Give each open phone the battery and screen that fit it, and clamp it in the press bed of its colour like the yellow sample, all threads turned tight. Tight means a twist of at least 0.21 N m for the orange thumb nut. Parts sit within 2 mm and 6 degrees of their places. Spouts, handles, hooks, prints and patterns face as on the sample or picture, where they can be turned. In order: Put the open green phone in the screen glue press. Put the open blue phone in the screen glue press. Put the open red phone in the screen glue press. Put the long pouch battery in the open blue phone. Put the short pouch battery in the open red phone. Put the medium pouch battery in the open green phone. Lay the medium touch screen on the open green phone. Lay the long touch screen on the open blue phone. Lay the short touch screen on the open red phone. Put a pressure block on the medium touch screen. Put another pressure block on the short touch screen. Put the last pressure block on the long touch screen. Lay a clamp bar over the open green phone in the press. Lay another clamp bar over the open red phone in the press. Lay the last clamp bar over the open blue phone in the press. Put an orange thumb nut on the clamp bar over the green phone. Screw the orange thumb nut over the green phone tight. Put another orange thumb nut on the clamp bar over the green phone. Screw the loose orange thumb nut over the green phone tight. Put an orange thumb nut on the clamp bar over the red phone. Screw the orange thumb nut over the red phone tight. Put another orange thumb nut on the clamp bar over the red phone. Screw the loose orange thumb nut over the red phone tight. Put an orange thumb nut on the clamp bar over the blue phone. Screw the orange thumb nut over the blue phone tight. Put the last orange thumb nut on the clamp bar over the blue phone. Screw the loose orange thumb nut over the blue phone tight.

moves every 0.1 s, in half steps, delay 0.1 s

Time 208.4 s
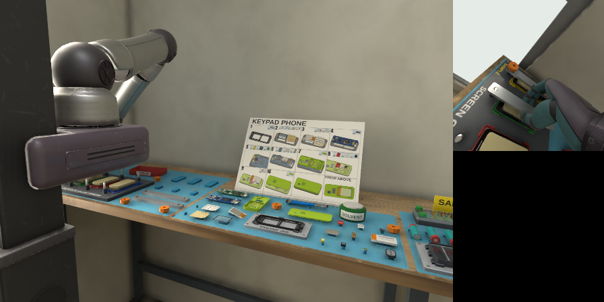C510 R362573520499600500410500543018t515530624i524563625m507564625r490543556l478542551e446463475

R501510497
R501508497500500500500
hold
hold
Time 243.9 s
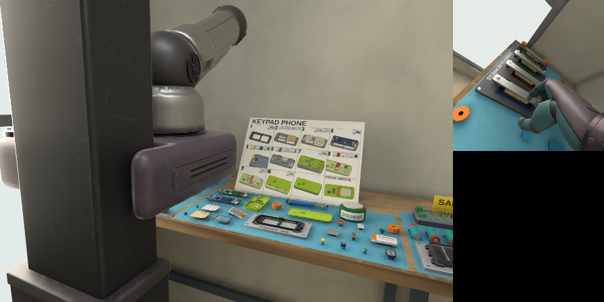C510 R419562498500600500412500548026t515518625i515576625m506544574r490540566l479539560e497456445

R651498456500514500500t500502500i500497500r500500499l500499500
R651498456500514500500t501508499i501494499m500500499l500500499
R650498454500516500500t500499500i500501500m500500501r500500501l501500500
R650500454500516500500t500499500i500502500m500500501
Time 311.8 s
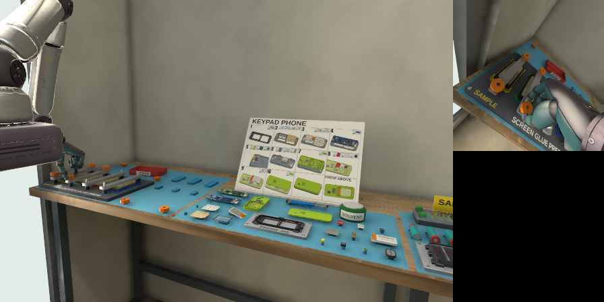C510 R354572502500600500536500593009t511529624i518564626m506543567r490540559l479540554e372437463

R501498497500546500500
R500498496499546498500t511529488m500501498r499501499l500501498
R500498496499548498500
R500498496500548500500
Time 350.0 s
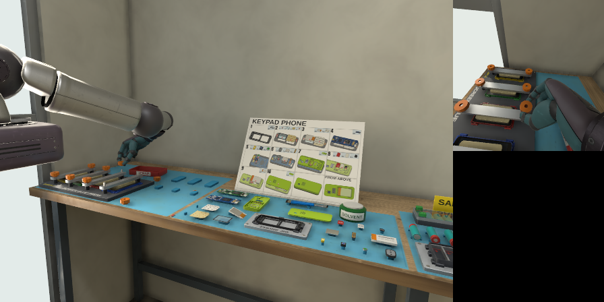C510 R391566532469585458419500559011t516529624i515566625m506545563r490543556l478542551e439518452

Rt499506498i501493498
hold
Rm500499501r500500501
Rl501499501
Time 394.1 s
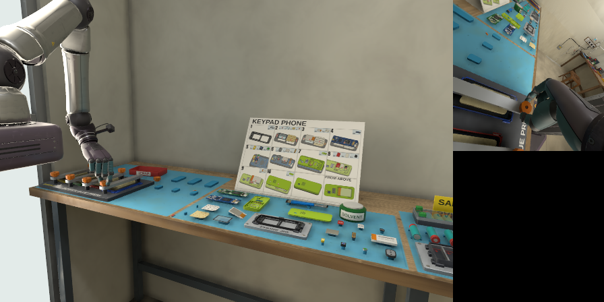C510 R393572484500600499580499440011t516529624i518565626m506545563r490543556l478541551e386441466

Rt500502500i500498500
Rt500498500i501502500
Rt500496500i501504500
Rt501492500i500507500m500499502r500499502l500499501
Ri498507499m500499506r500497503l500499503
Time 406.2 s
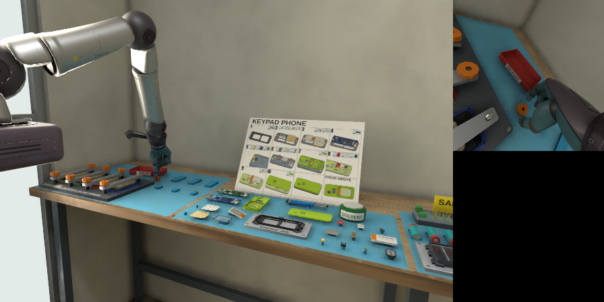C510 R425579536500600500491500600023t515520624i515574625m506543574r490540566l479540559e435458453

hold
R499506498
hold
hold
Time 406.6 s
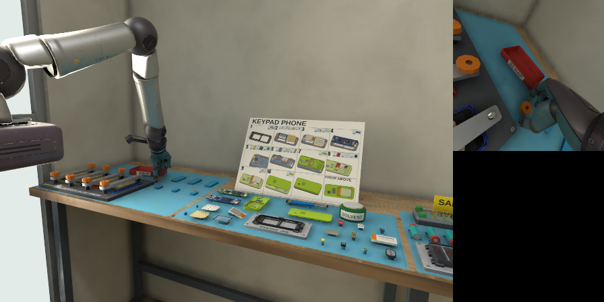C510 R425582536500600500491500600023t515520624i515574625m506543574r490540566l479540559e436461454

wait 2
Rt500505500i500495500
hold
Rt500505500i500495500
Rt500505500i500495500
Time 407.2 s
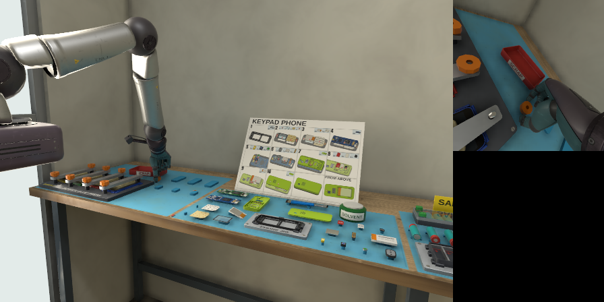C510 R425582535500600500491500600017t515524624i515570626m506543574r490540566l479540559e436461454

Rt500504500i500495500
Rt500501500i500498500
Rt501507498i501492498m500500499r500500499
Rt501514496i502486496m500500497r500500497l500500497
Rt501518495i502483495
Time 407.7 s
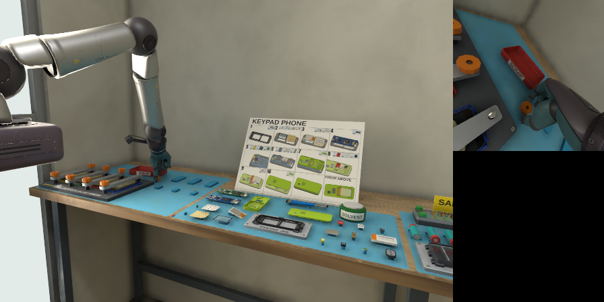C510 R425582535500600500491500600013t515526625i515567626m507543574r490540566l479540559e436461454

Ri502484495m500500497r500500497
Rt501512497i502487497m500500497r500500497l501501498
Rt500508498i501492498m500500497l501501498
Rm500500497r500500497l500501498
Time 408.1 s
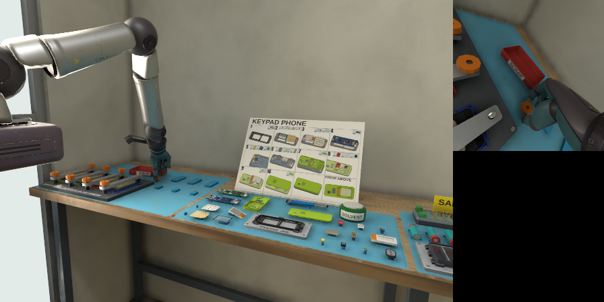C510 R425582535500600500491500600012t515528624i515566626m507544570r490540562l479540556e436461454

Rm500500497l500500498
R499496498t501508498m500500497r500501497l500500498
R499490498
R499480498m500501498l500501499
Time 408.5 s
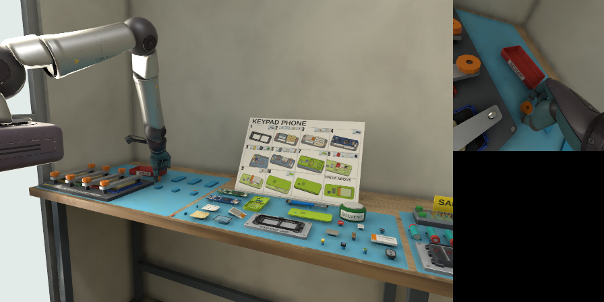C510 R425582535500600500491500600012t515527624i515566626m507544566r491540559l479541553e436461454

R501468497r499501499l500501499
R498450496
R497426493
R487414486500486500500
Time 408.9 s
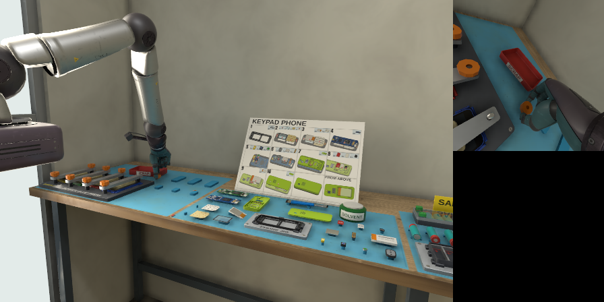C510 R425578535500600500491500600013t515527624i515566626m507545564r490542557l478542552e435458452

R476414476500462500500
R467430467500436500500
R465450461500416500500t500509498i501491498r500501499
R467470460500404500500t500511497i502489497m500500499e593588429
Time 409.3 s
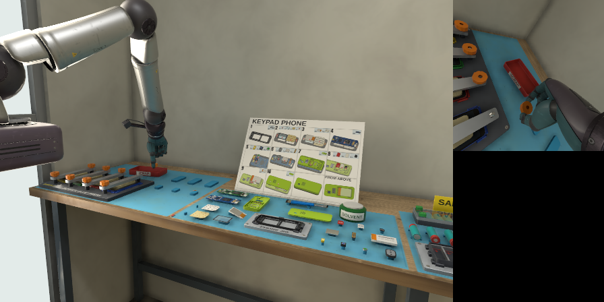C510 R421566533500600500477500597013t515527624i515566626m507545564r490542557l478542552e439452444

R467482462501400502500t500513497i502487497r500501499e574600451
R466494463501398502500t500514496i502485496l500500499e553598472
R463502462501398502500t501516496i502484495e534596493
R464508464501406502500t502518495i503482494e517578508
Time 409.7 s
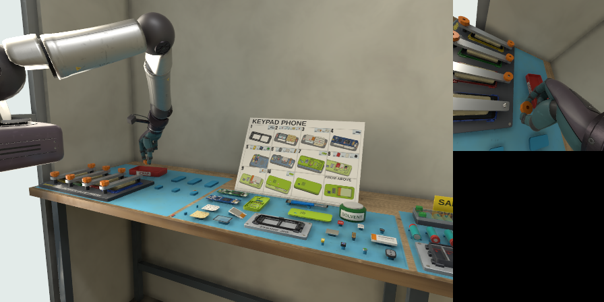C510 R416563527500600500432501574012t515527624i515566626m507545563r490543556l478542551e452465435

R468514468501420502500e505566520
R475518474501438502500
R483522481500456500500t501513497i501488497
R491518489500474500500t501508498i500493498
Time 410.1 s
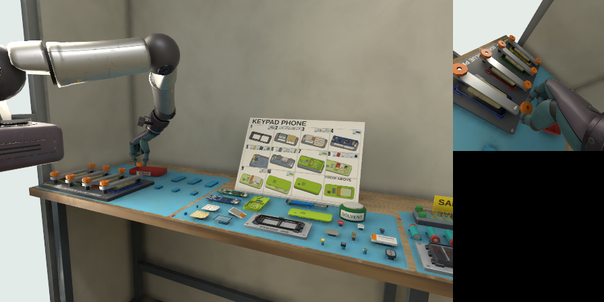C510 R411565522500600500407500536012t515527624i516565625m507545563r490543556l478542551e454476437

hold
Ri501492498l500500501
hold
hold
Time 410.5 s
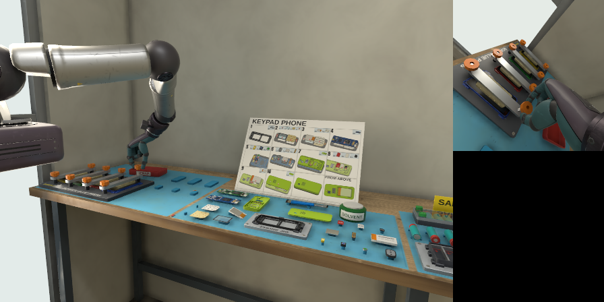C510 R410567521500600500403500526013t515527624i515566625m507545563r490543556l478542551e453479438

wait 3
R498504496
R498510496
R498518496
R499520498
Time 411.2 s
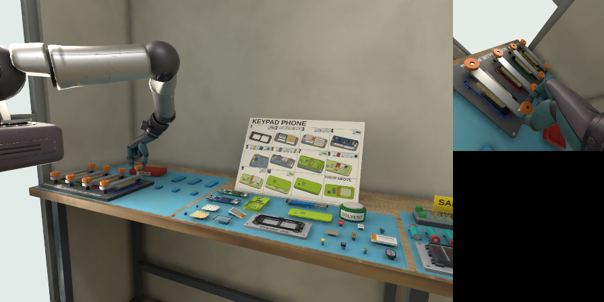C510 R410568521500600500403500526013t515527624i515566625m507545563r490543556l478542551e453479439

R499520498
R501518497500502500500
R501514497500514500500
R499508498500532500500
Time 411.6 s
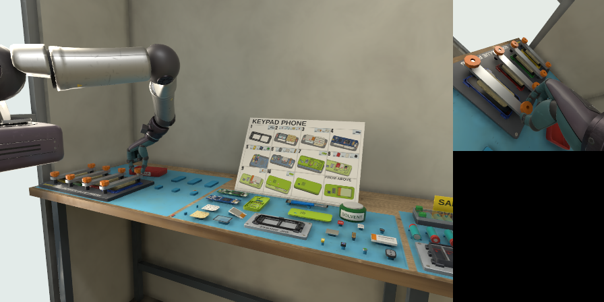C510 R410571521500600500403500526013t515527624i515566625m507545563r490543556l478542551e453481439

R499502498500558500500
R499500498500582500500
R499500498500600500500i501491498l501500500
R497500499500610500500i501492498
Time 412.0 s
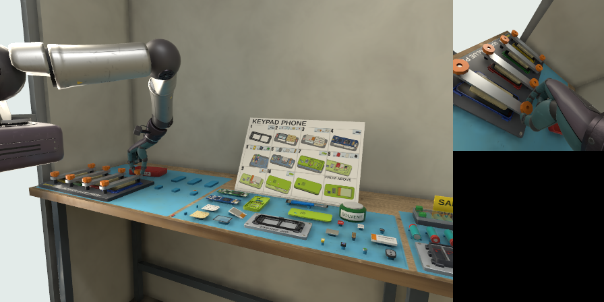C510 R410572521500600500412500548013t515527624i515566625m507545563r490543556l478542551e454477436

R497500499500612500500t501510498i501490498
R497500499502608499500t502512497i502488497
R499500498503594501500t503514497i502487497
R502498499502578499500t504516496i502486496
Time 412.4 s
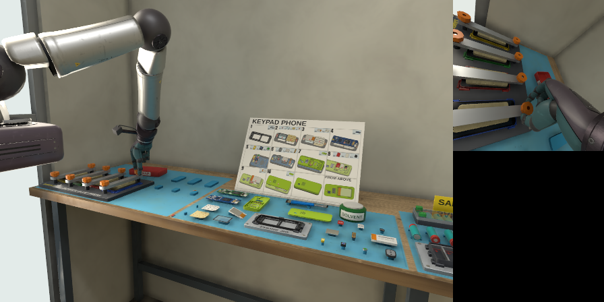C510 R409572521500600499452501588013t513527624i515565625m507545563r490543556l478542551e446458440

R504498498502558499500t504518495i502485495
R502498499502540499500t504518495i502484495
Rl500500499
Rt503515496i502486496
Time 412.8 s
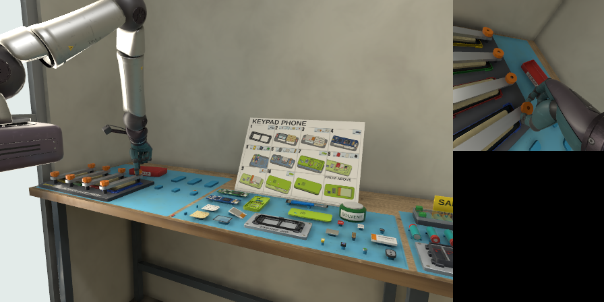C510 R409572521499600500486500599012t514528624i515565625m507545563r490543556l478542551e429445449

Rt502510498i501491498
Rt502508498i501493498
Rl501500501
hold
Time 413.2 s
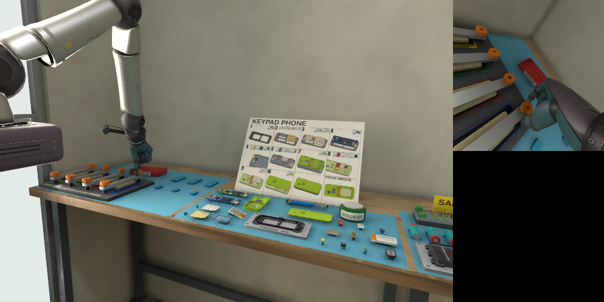C510 R410572521500600500491500600013t515527624i515566625m507545563r490543556l478542551e426444451

Rt501509498
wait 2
Rt500504499i500496499
Rt501500500i500499500
Rt500498500i500502500
Rt500496500i500504500
Rt500495500i500506500m500499503r500499502l500499501
Ri500505500m500500506r500498504l500498504
Rm500499507r500499503l500499503
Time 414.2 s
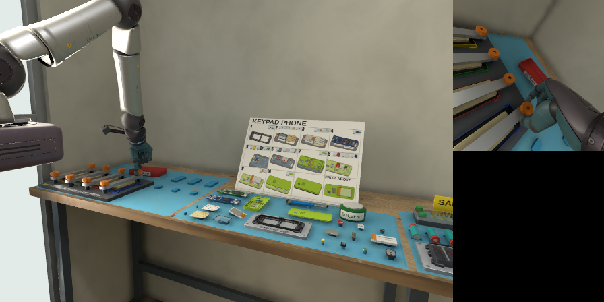C510 R410572521500600500491500600020t515522624i515571625m507544565r490542557l478541552e426444451

Rm499500506r500499506l501499506
R501498502m499500505
R500498511r500499505
R493498519m500500502r500500502
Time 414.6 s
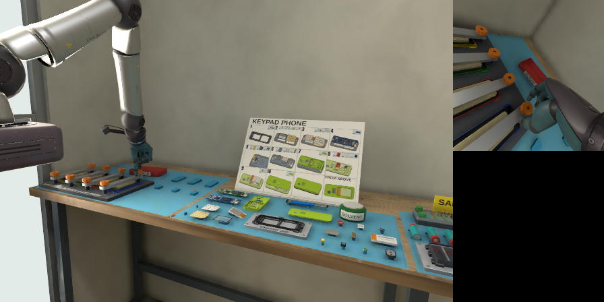C510 R410572521500600500491500600022t515521624i515573625m506544573r490541564l479539558e426444451

R476498524r500500502l500500501
R468498532r500500501
R472498544
R491496552t501506500
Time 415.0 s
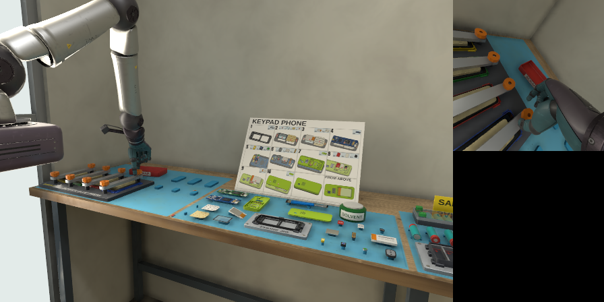C510 R407572525500600500490500600029t514514625i515573625m506543574r490540566l479539559e423444453

R513496553t501509499
R536498536t498511499
R551498512t495508499
R552498483t493505499
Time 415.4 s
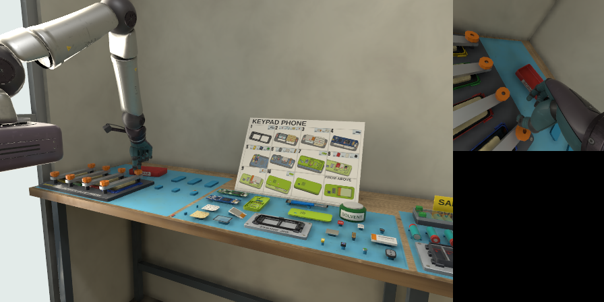C510 R407572532500600500491500600020t520523624i515573625m506543574r490540566l479539560e421446457

R538500458500500500500t494500500
R513500446t496497500
R486502445t498493501
R465500461t501492501
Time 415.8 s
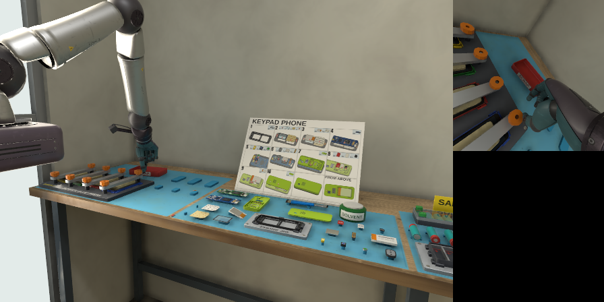C510 R413572528500600500491500600014t511529623i515573625m506543574r490540566l479539560e427447453

R451500483t504491502
R450500510t508492502
R459500536t511498501
R484500551t511504500
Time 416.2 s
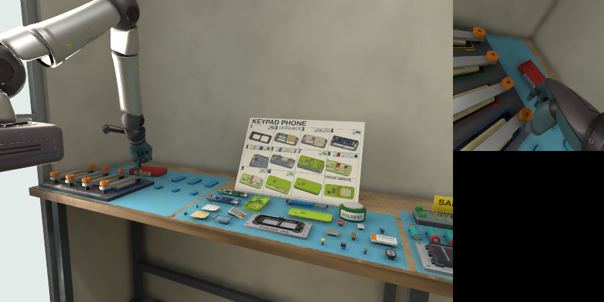C510 R407572525500600500490500600031t510512625i515573625m506543574r490540566l479539560e424444453

R511498552t507509500
R534498537t502512499
R550496513t498512499
R551498486t496508499
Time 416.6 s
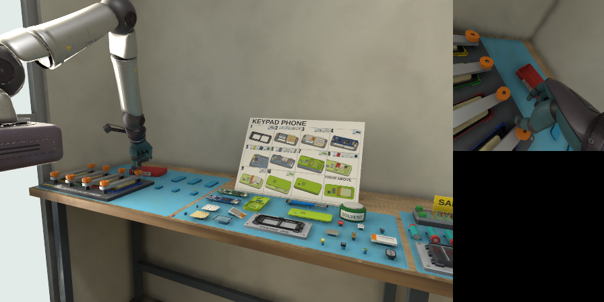C510 R407572532500600500491500600023t524520624i515573625m506543574r490540566l479539560e421447457

R539500460t494502500
R517502446t492497501
R491502442t491491502
R467502456t493484503
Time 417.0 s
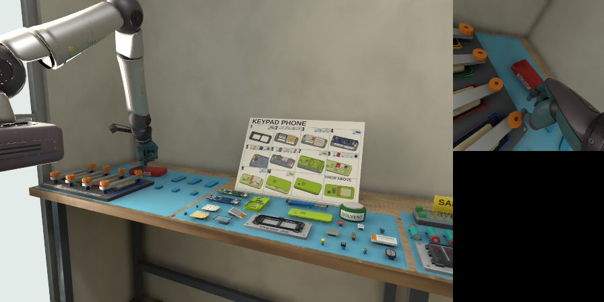C510 R413571529500600501491499600007t516536621i515573625m506543574r490540566l479539560e426447453

R450504477t498480503
R445504505t504481503
R456502533t509489502
R481500550t512499501
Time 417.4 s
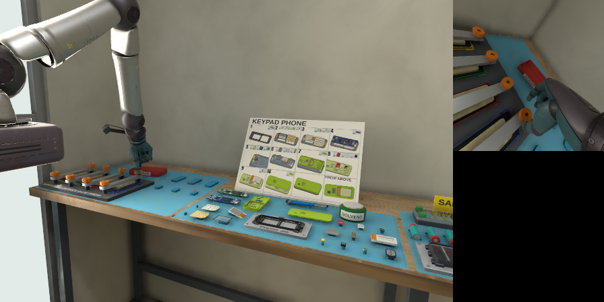C510 R407572525500600500491500600032t506511624i515573625m506543574r490540566l479539560e424444453

R509498553t511506501
R533498540t507513500
R551498516t500516500
R553498487t497515499
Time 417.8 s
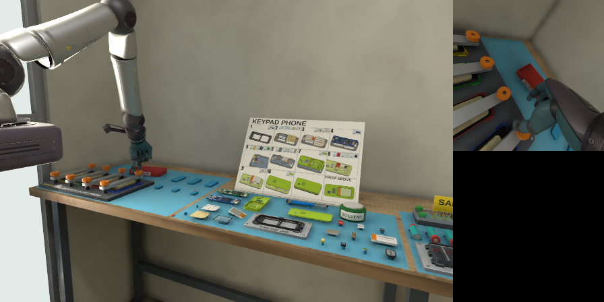C510 R407572532499600499491501600032t526511625i515573625m506543574r490540566l479539560e421447457

R546498461t490511499
R521500444t489502500
R492502440t490494501
R466502454t492487502
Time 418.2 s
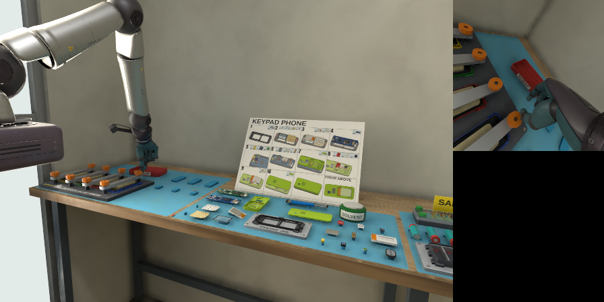C510 R413572529500600501491499600007t517536621i515573625m506543574r490540566l479539560e426447453

R445504476t497482503
R441504505498496501500t503481504
R448502530498488501500t510486503
R470500549500482500500
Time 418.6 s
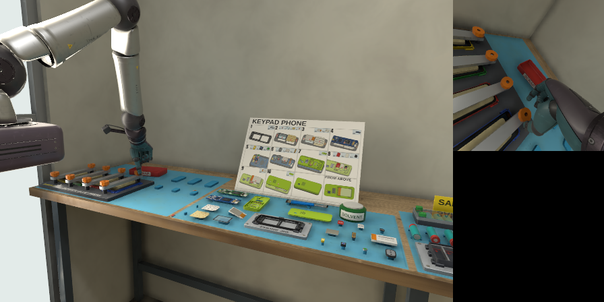C510 R408572525500600500490500599031t503512624i515573625m506543574r490540566l479539560e424444453

R499498555500476500500t512506501
R525498541502474499500t508512500
R545498521502474499500t502515499
R549498493502474499500t498514499
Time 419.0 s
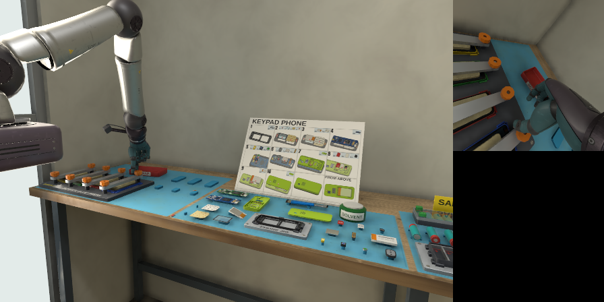C510 R405572532500600499478501598030t525513625i515573625m506543574r490540566l479539560e426449455

R546498466502474499500t495507499
R528500446501476502500t493500500
R509500432t491493502
R496502434t488484504
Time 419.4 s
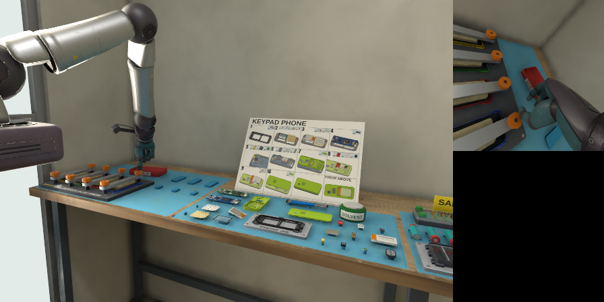C510 R411571529500600500466500594005t523538620i515573625m506543574r490540566l479539560e437454448

R494504443500496500500t489475506
R497502455t492464507
Rt496455508
Rt496448508
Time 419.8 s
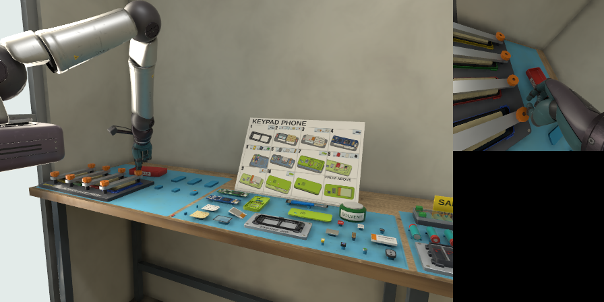C510 R409572525500600502464498593000t511552615i515573625m506543574r490540566l479539560e440453444

Rt497441507
Rt498437506
Rt504438506
Rt508439506
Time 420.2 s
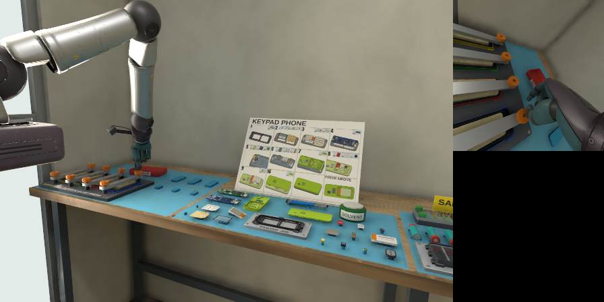C510 R408572525500600502463498593000t509549617i515573625m506543574r490540566l479539560e441453443

Rt509441506
Rt509442506
Rt511442505
Rt512441505
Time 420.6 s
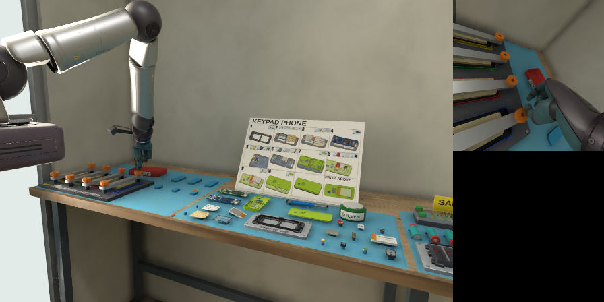C510 R409571526500600503464497593000t513549618i515573625m506543574r490540566l479539560e441453443

Rt510437504
Rt510438504
Rt511437503
R504498461t512437503
R504486461t511437503
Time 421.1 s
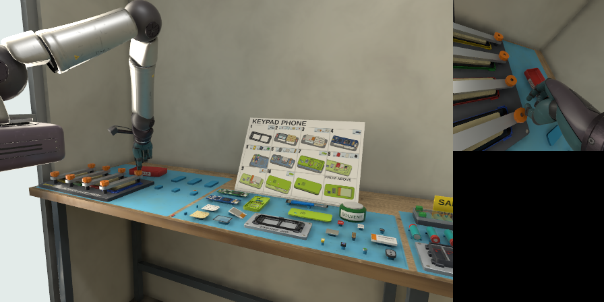C510 R409571526500600503464497593000t515549619i515573625m506543574r490540566l479539560e441453443

R504478461
R504472461t509437503
R508488479t507453497
Rt495511500
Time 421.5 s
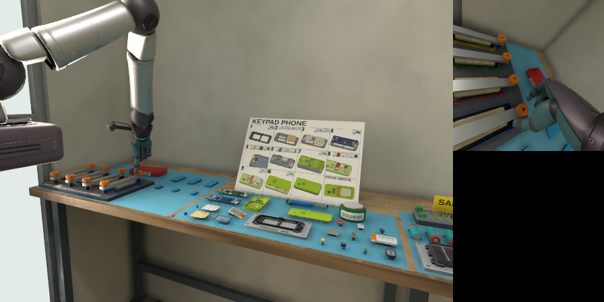C510 R410568520500600501464499593045t525498625i515573625m506543574r490540566l479539560e441450440

R500502504t491526502
R499512498t491527501
R498522496t495516499
R499526498t497508500
